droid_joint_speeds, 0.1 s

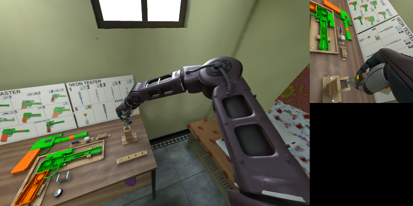R joints 115 15 -123 92 106 -29 14, 525 76 172, 0 -1 -100, 55 83 -1, 3, tips 8 28 104, 14 50 105, 5 37 58, -8 34 52, -17 33 47. Torso joints 605. Base. Camera 137 -15 560, 79 -13 -60, -16 -99 0

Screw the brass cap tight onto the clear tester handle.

[0.18, -0.23, -0.09, 0.28, -1.45, -0.47, 2.66, 1.00, 0.001, -0.018, 0.009, -0.007, 0.021, 0.011, 0.000, 0.000, 0.000, 0.000, 0.001, -0.009, -0.007, 0.000, -0.011, 0.002, 0.000, 0.000, 0.00]
